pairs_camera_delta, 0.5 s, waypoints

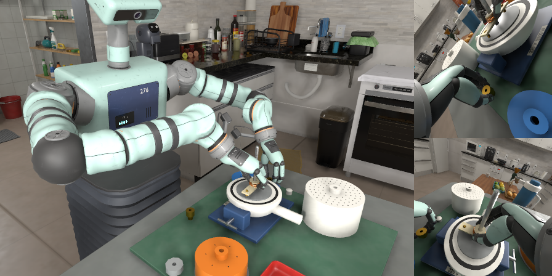R 118 105 734, 33 67 66, 72 27 -64, 17, tips 13 22 104, 20 51 105, 6 53 105. L 186 121 873, 0 92 40, -49 -35 80, 13, tips 14 -25 104, 20 -52 105, 6 -50 105. Base. Camera 491, 0 -92 -40

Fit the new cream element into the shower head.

R: position x=-1 y=+9 z=+4 grip=-15 thumb thumb_x=+1 thumb_y=+12 thumb_z=-3 index index_x=-1 index_y=-6 index_z=-2 middle middle_x=+0 middle_y=-6 middle_z=-2 | L: position x=+0 y=+0 z=+0 grip=-13 thumb thumb_x=+2 thumb_y=-12 thumb_z=-4 index index_x=-1 index_y=+8 index_z=-2 middle middle_x=+0 middle_y=+3 middle_z=-1 | base forward=+0 left=+0 turn_left=+0.0
